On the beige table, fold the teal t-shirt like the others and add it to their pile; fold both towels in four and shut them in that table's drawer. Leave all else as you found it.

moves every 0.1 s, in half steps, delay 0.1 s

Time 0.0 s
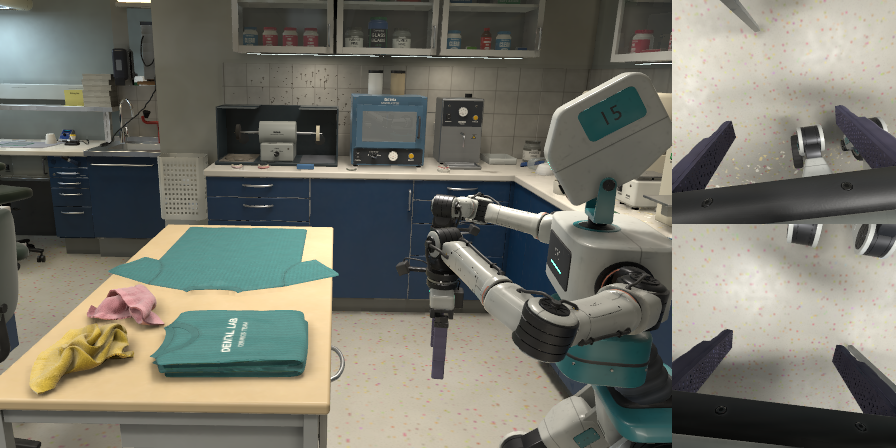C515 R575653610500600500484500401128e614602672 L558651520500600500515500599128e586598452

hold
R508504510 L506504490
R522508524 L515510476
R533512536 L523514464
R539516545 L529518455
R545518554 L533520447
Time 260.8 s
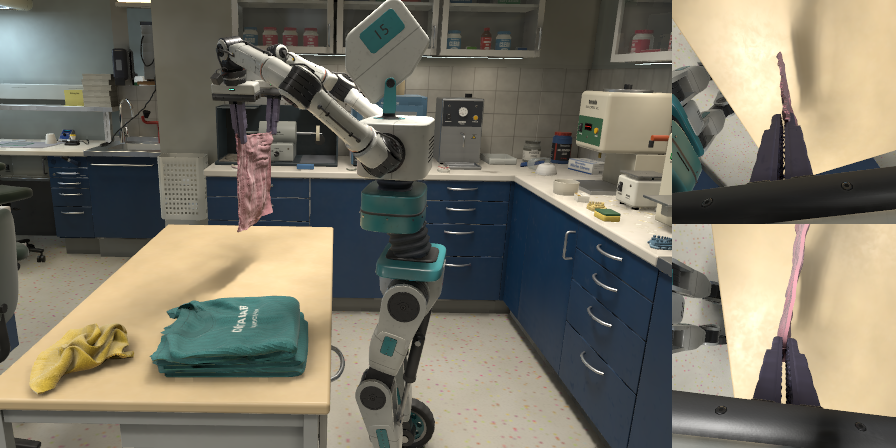C515 R445551715495597477403500522005e506513777 L431551656504598521403500523003e479509595

B520501557
B518501552
B516501546
L502500502 B514501540
R502500502 B512500534
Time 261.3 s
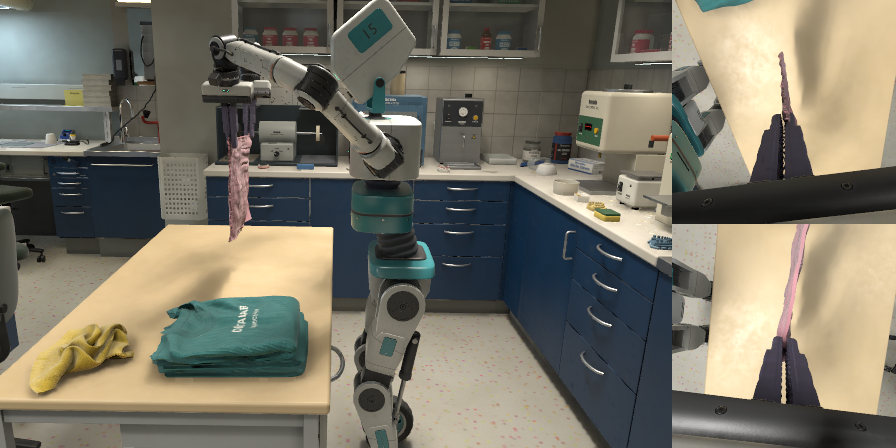C515 R431551693499597476400500502005e477513765 L429551632500598521400499502003e489509581

L500500502 B510500528
B507500522
B505500515
R502498502 B503500508
R500498502498502500500 L500500502
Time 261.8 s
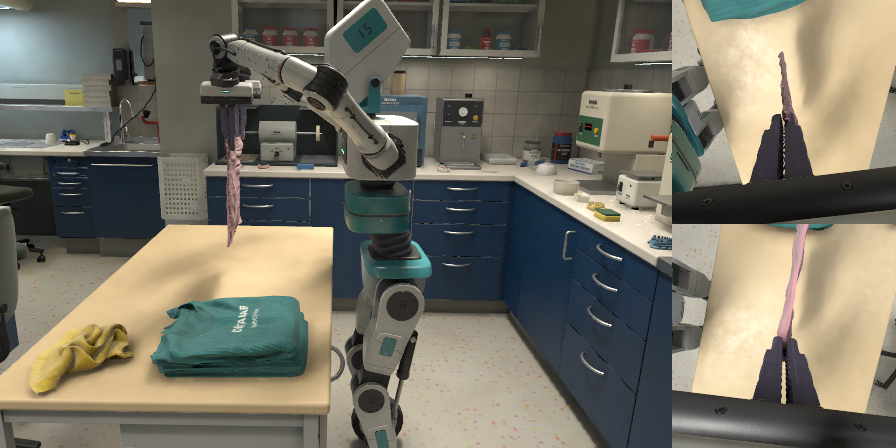C515 R426551683501597476400500493005e464513757 L430551622498598521400500494003e495509576

R500500502
R502500500500500500500
hold
hold
hold
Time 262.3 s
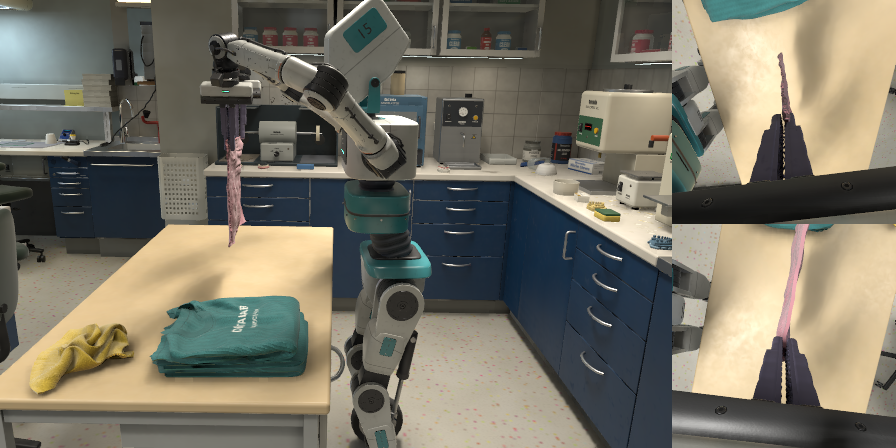C515 R426551683502597476400500494005e464513757 L430551622498598521400500494003e495509576

hold
hold
hold
hold
E497504
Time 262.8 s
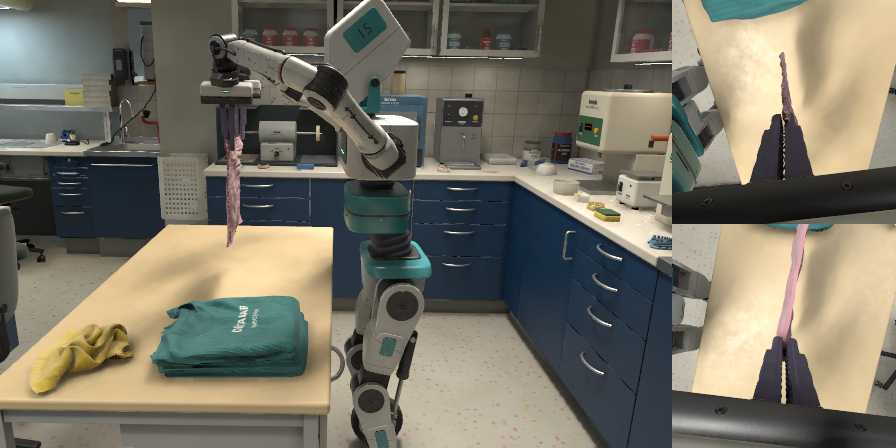C515 R426551683502597476400500494005e464513757 L430551622498598521400500494003e495509576

E483520
E467540
E458550
E467540
hold
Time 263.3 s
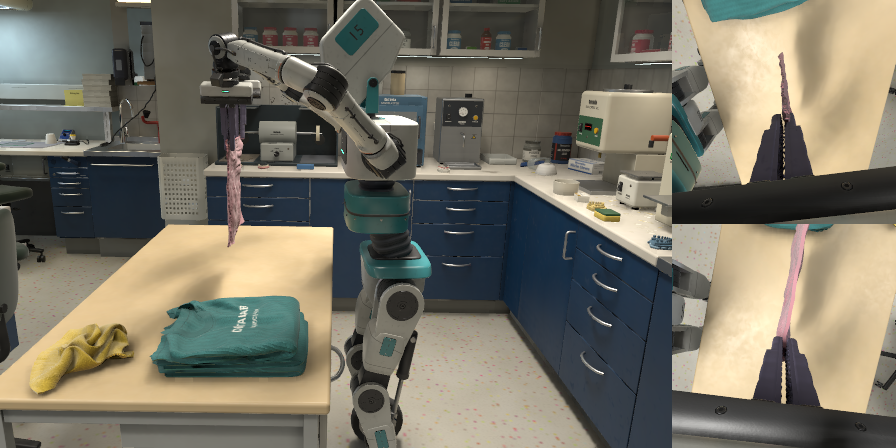C515 R426551683502597476400500494005e464513757 L430551622498598521400500494003e495509576

hold
hold
hold
hold
hold
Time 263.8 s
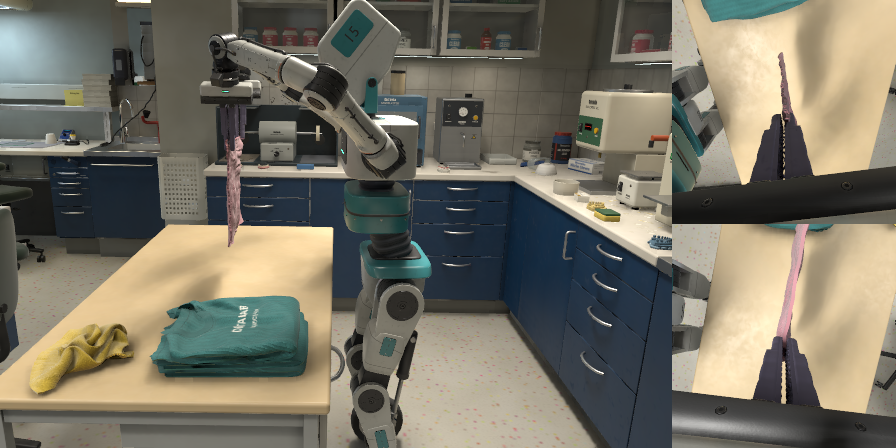C515 R426551683502597476400500494005e464513757 L430551622498598521400500494003e495509576

hold
hold
R532518506 L528520506
R563536512500502500500 L555540511500502500500
R571542514 L565544512
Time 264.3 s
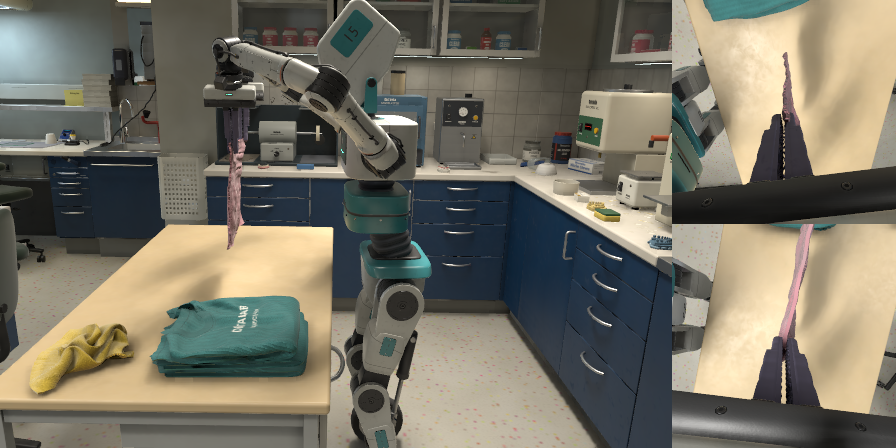C515 R433555684501597476400500495005e465514763 L435556623498598521400499494003e498510571

R565540514500502500500 L560544510500502498500
R557542514 L550546509500502498500
R551542511500502498500 L544546509500502498500e526514476
R545542511500502498500 L540544508500502498500
R541542511500502498500 L536542508500502500500
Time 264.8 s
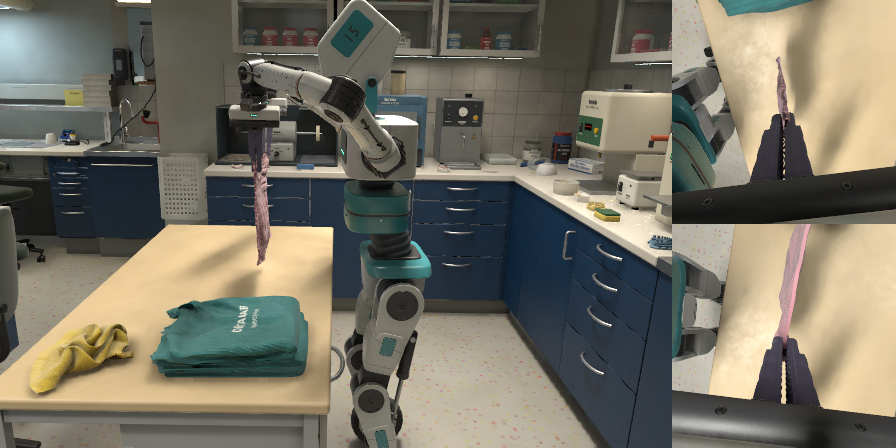C515 R447565687500597475400499497005e467517773 L448567626499598521400500496003e504514564

R534542508500502498500e509506521 L530544506500502500500
R528542508 L526544506500502498500
R524540507500502500500 L520544505500504498500
R518540505 L514544505
R512540503502502500500 L510542503500502500500
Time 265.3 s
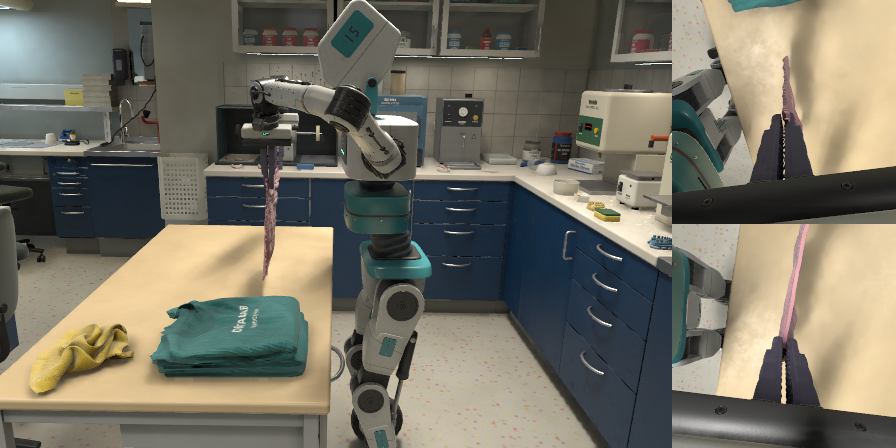C515 R455577689500597475400500499005e469520779 L455579628500598521400500499003e507519560

R506542502 L506542500
R500542502500502500500 L498542500e498508496
R492540502 L492542500e494506500
R486540501 L486540499e488508501
R480540501 L480540499e484508503
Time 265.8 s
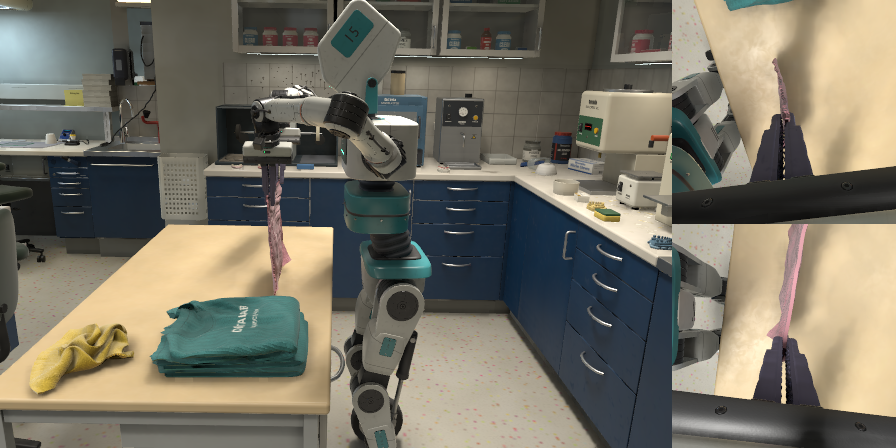C515 R455588690500597476400500500005e467524780 L455591628500598521400500500003e506523559

R476540501 L476540499
R474542500 L472540500
R468542500 L466542500
R460544500500500500500 L460544500
R452544501 L454544499
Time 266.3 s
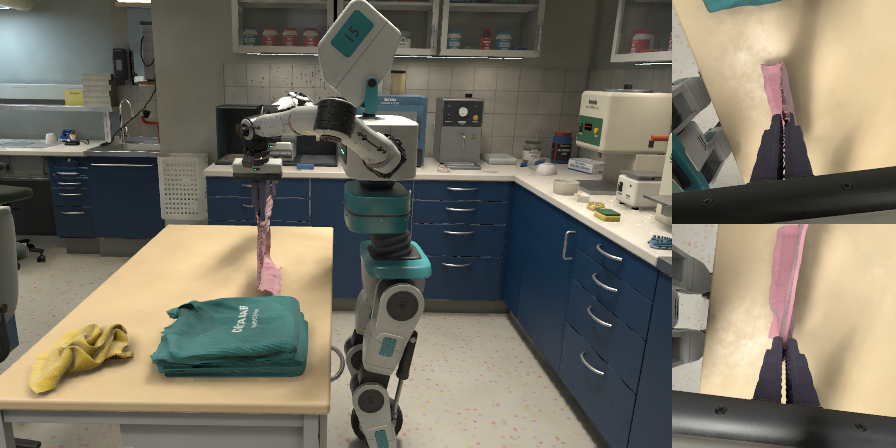C515 R448600690500597476400500500005e464530780 L448602628500598521400501500003e500525560

R446544501 L446544499
R442544500e485522485 L442544500e458510525
R440546500e485522483 L440544500e456512527
R438546500e483526481 L438546500e456518527
R436546500e483528479 L436546500e456522529
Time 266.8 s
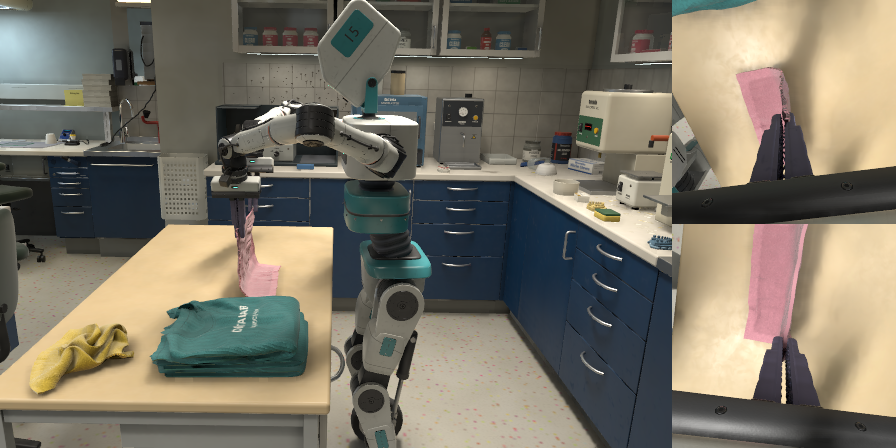C515 R432613690500597476400500500005e460537776 L432615628501598521400501500003e488529567

R434546500 L434546500e456526533
R434546500 L432546500e456530535
R436544500 L436544500500500502500e458532535
R438540500 L440540500e464532534
R442538500 L442538500500500504500e466534534
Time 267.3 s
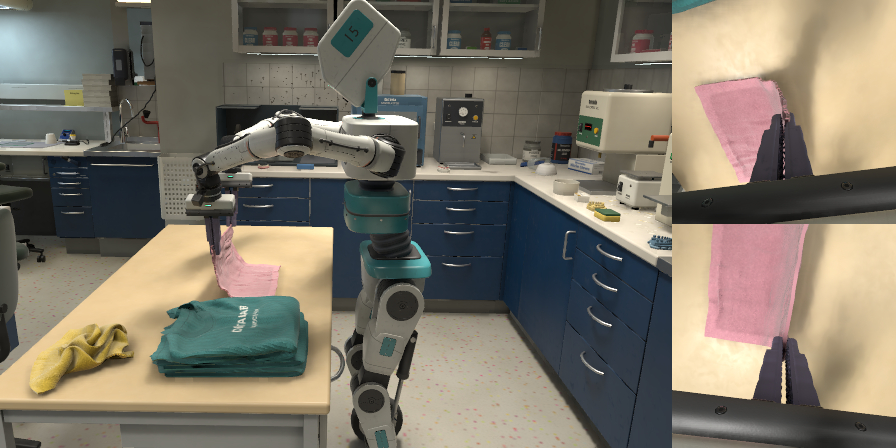C515 R414625690501597476400501500005e455546769 L414628628501598521400501500003e476537576

R444536501500502504500 L444536501e470532534
R444536501500502506500 L444536499500498504500e474532534
R446536501 L446536499500498506500e474536534
R452532499500500504500 L450532499e478534535
R458526499500502506500 L458528499500498504500e482530531
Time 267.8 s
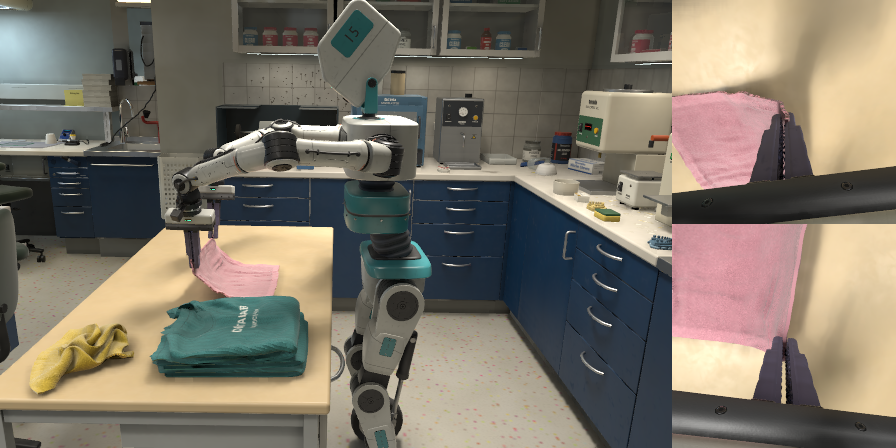C515 R399635690498597476400498501005e452554760 L399638628498598521400498500003e467547586

R468520500 L470520500500498506500e487518521
R480512501502502506500 L480512501
R494500500502502508500 L494500498500498508500
R508490500499502510500 L508490500499498510500
R522480499499502512500 L520480499501498512500
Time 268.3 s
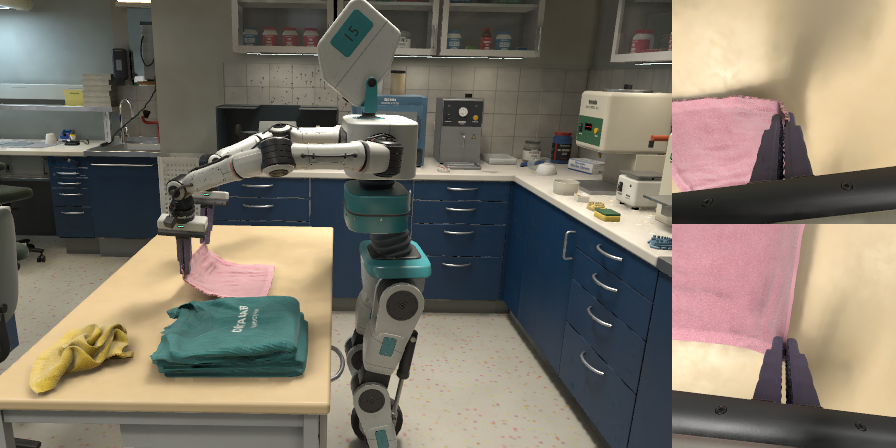C515 R393639690493597476400493502005e451556756 L394641628493598520400493498003e465551591

R530476502499502510500 L528476500501498510500
R532476502499502510500 L534478500501498510500
R534482500501502510500 L536480500499498510500
R536486500501504510500 L536484498499498510500e533486458
R536490500499504510500 L536490498499496510500e535492458
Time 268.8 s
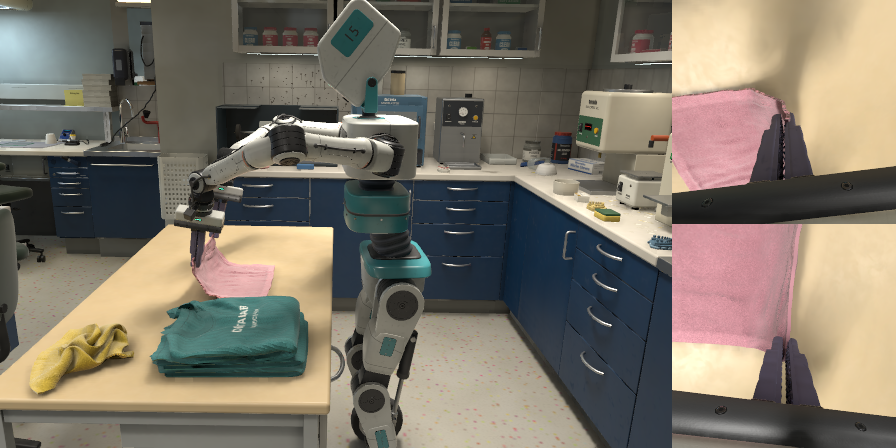C515 R402633690482595476402482504005e454549766 L402636628482596520402482497003e472542579

R538492500499502510500 L538492500501496512500e535494460
R542494501499502510500 L540494500501498512500e537504458
R544494499499502512500 L544496499499498510500e537508460
R542496501501502510500 L542498499499498510500e534512464
R526498500500502506500 L524496501
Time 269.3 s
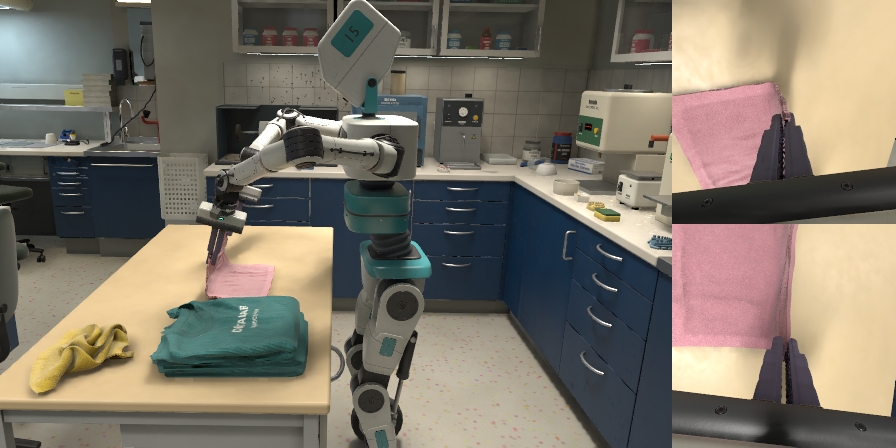C515 R413631690471593476404472507005e456544772 L413634628471594519404472494003e482542568

L508500500
L500502500500500500500
hold
hold
hold
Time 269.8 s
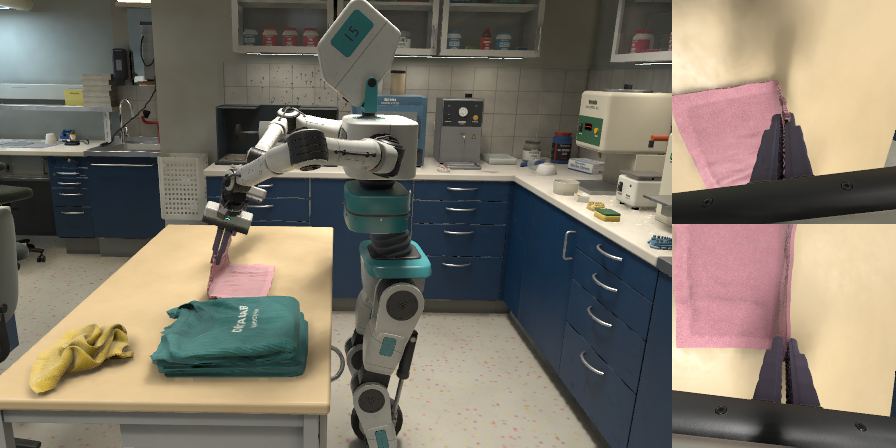C515 R415631690469592476405470508005e457543773 L415634628469593520405470494003e485543565

hold
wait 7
R520506501502502506500 L518504499500500506500
R542512503503504510500 L536510498501498510500e530514474
R550514501501504512500 L544512497501496512500e536530468
R546516499501504512500 L542514497499498512500e536538470
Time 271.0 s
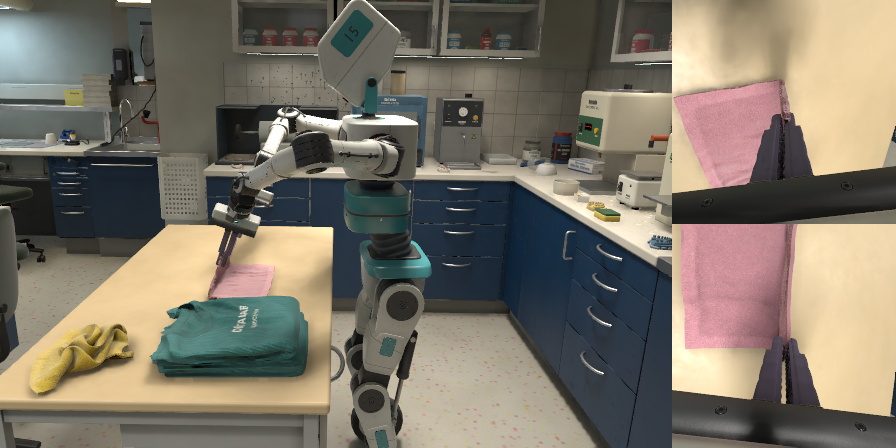C515 R421633690464591478407465509005e457543773 L420635628464591520407465493003e488544562

R544520501501504510500e496510494 L538518498499498512500e534540470
R542522501501502510500e495516492 L536520498501498512500e534540474
R540524500501502512500e491522485 L534520498501498512500e534540476
R540528500499504512500 L534524498499496512500e535544482
R536530500499504512500 L534526496499496512500e535546484
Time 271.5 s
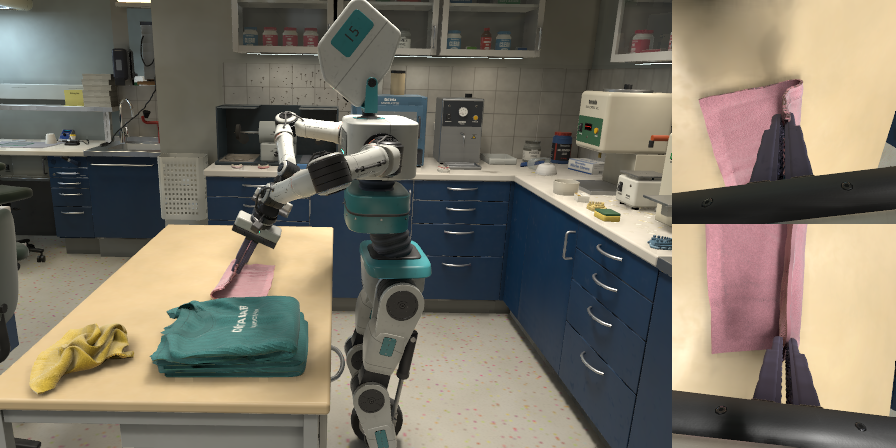C515 R433639690453586479412455511005e456548771 L431640627454587519411455491003e498555555

R536532500501502510500 L532528498501498512500e543558485
R532530500501502510500 L528528500501498512500e549572489
R528528502499504512500 L524526497499498512500e551568491
R524526499499504510500 L522524495499498510500e546556497
R522524501502502508500 L520522497500498508500e540544498
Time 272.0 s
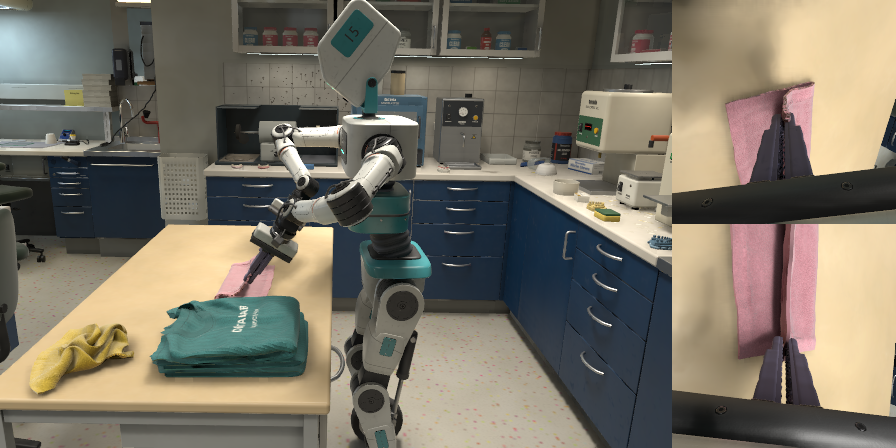C515 R442647690444581481417446514005e454559766 L439648627444581518417446489003e509571551

R518522501502502506500 L518522499500498508500e536538500
R516524501500502506500 L516522499500498508500e534536502
R514522503500502506500 L514520499500498508500e534532502
R512520501502502506500 L512518499502498506500e532530506
R510518499502502506500e494506466 L510516501502498506500e530528506
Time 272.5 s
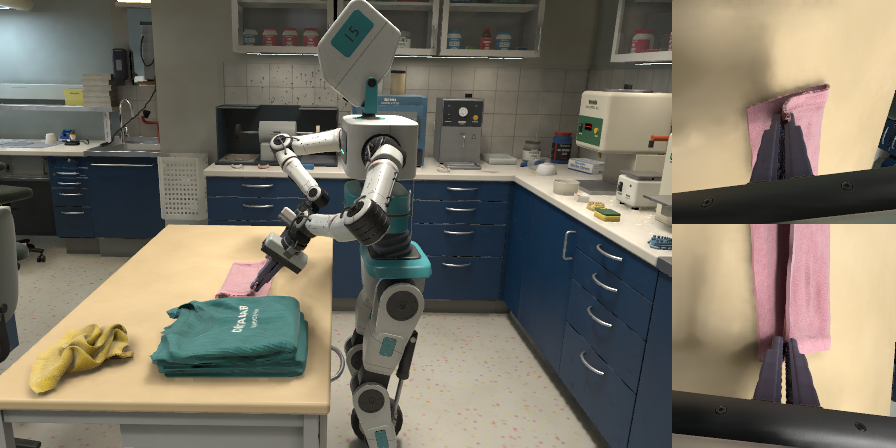C515 R447653690439577482421441515005e453567761 L443653627439577517421440487003e519581552

R508516500500502506500e489482451 L506514498500498506500e526526506
R502508502500500504500e492480463 L502508498
Re497488484 L502504500500500502500
hold
hold
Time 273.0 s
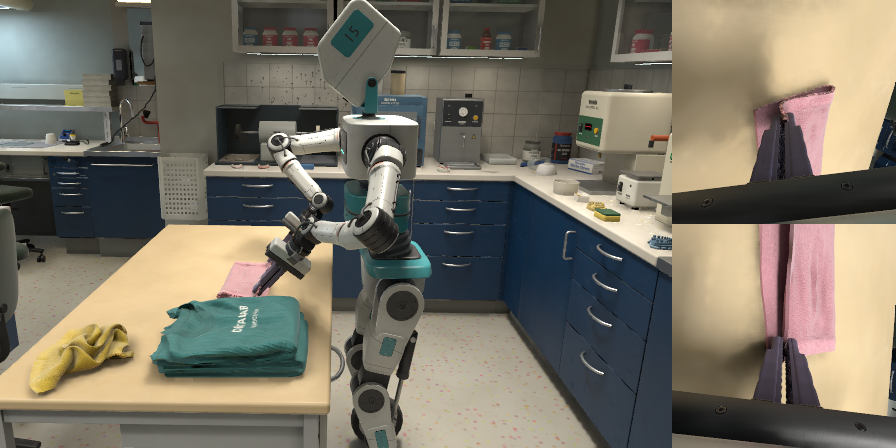C515 R448656690436574482423438516005e451566752 L444656627436575516423437487003e525586553

R506502500500502502500e497498482 L504500498500500502500e510504501
R510504501500502504500e496494466 L508502498500498504500e520512503
R510502501502500504500e496492462 L508502498500498506500e522514503
R508502500500500504506e498492466 L508500498500498506510e520510503
R506498500e499494480 L506498500500500502509e514508505
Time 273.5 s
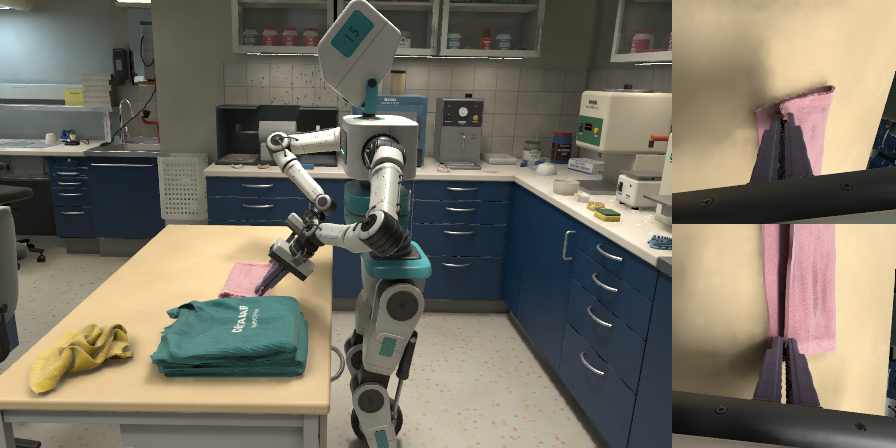C515 R449656690434573482425436516005e451565747 L446656626434573516425435486003e528588553

R504494500500500500519 L504494500498500498521e508506502
R504494500500500498500 L502494500e506504500
R504494500500500496500 L502494500500500498512e504500498
L504494500e506500500
R502496498500500498500 L502496500500502498514e506502500
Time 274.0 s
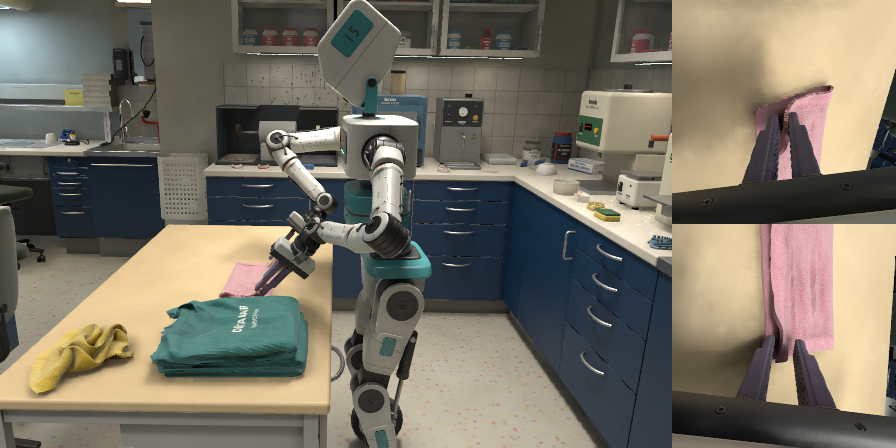C515 R450655690434573482425436516024e451563745 L447655626434574515425436486012e530589554

R502498500500500498500 L502498500e506504502
R504498500500498496503 L504498500500500496500e504504500
R508496502500498492500 L510496497500500492500e500494498
R514492507501496486504 L516492493501502486500e498482492
R519488511499496484500 L523488489499504484500
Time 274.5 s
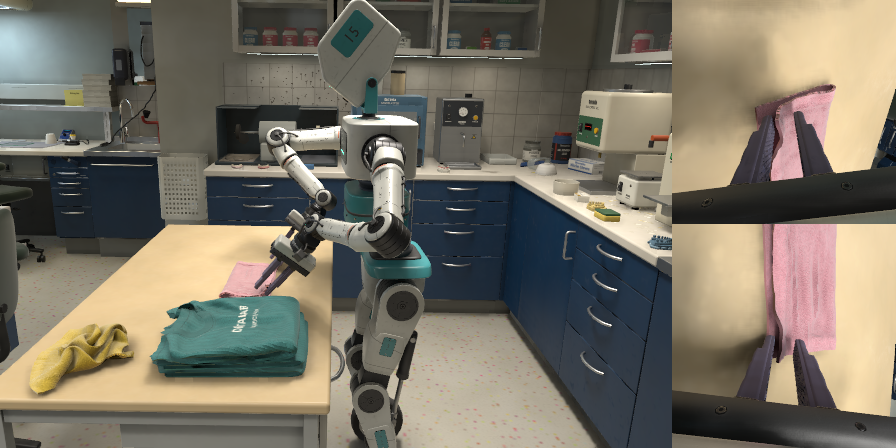C515 R452654690438577482421440515027e450560746 L449654626438577516421440487026e531589553

R523484515499496484500 L527484490499504484504
R521482521501496484500 L523482489499504484500
R516480525501496482503e510464561 L517480491501504482506
R510478531501494478500e521464585 L508476497501504478500
R502472534499494476500e532456600 L502472502500504474508
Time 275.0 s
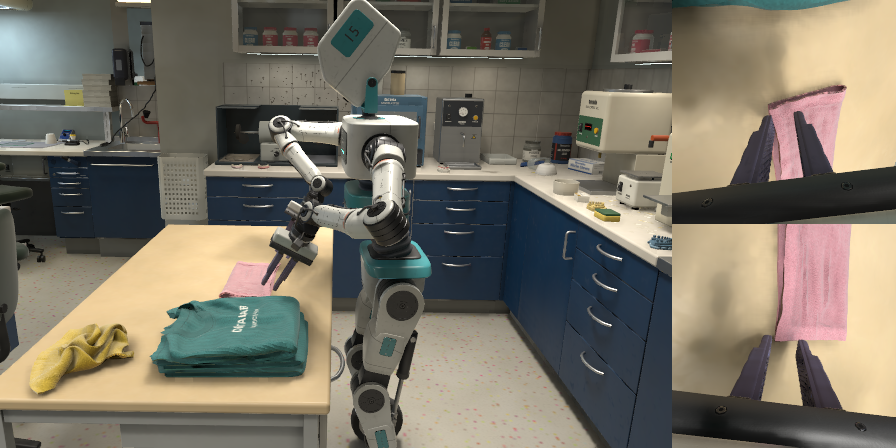C515 R457649696453586480412454512031e452551758 L454649623453586518412454490032e530581550

R498466538500494472500e545452607 L499468510500506472500
R495460544502492472504e557458608 L497460514500508472500
R491456550500492472500e570466604 L493456518500506472500
R489456549500494474500e569478590 L489456521500506474500
R494470530499496484500 L493470516499504482500
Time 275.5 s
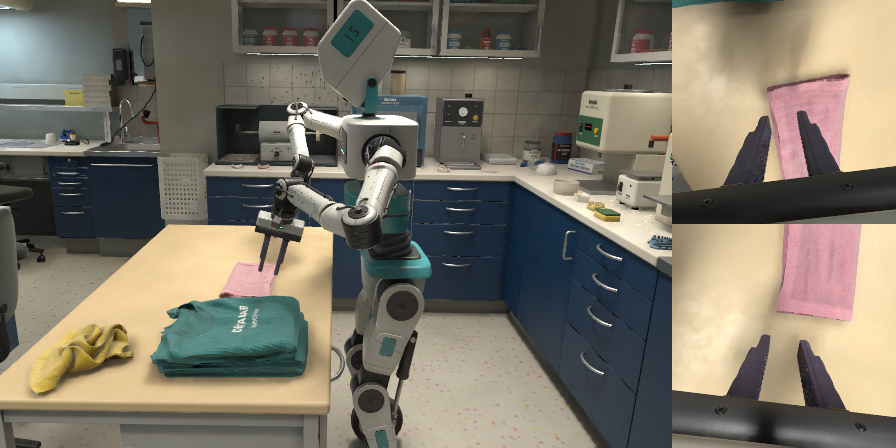C515 R455637709480595476402481505035e469539792 L453637627480596520402480496034e513586555

R499490510 L498490504500500494503
hold
L500502498500500500500
hold
L500500502
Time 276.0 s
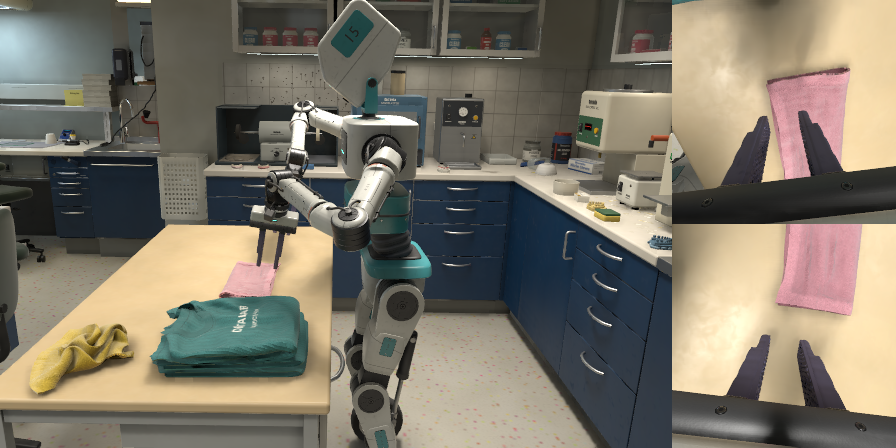C515 R455636710482595476402483505035e471538794 L453636627483596520401483497037e510587556

hold
hold
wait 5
R493492522500500498503e522516527 L493500524496514500500
R485484543500500498504e547520555 L483500547494530498500
R483482553500500496500e555520557 L478500557492536496500
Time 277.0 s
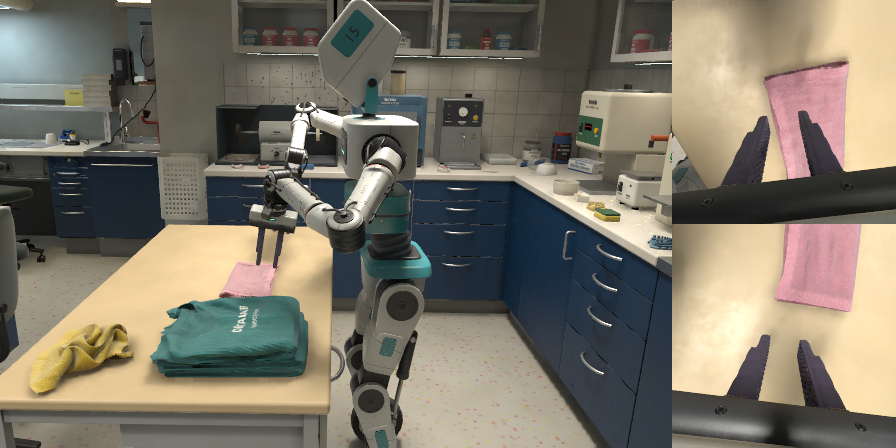C515 R454634713483596477401484504035e473540796 L452636631485597520401483504037e508588558

R483482551500498496506e551520545 L481500553492534496500
R485482545 L481500551492534498500
R485482545500500498500 L481500549492534498500
R485482545500500498500 L483500549492534498500
R485484541500500498503 L485500549492534498500
